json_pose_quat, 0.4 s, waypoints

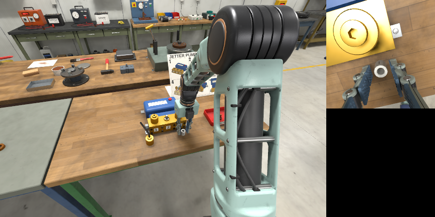R 494 12 914, -1 0 -100, 22 -98 0, 36. Base. Camera 4 132 1487, 76 -2 -65, -3 -100 0
{"arm": {"position": [0.494, 0.012, 0.914], "rotation": [0.001, -0.994, -0.111, 0.003], "gripper": 0.036}, "base": [0.000, 0.000, 0.000]}

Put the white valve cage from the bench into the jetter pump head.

{"arm": {"position": [0.493, 0.012, 0.914], "rotation": [0.001, -0.994, -0.111, 0.004], "gripper": 0.009}, "base": [0.000, 0.000, 0.001]}
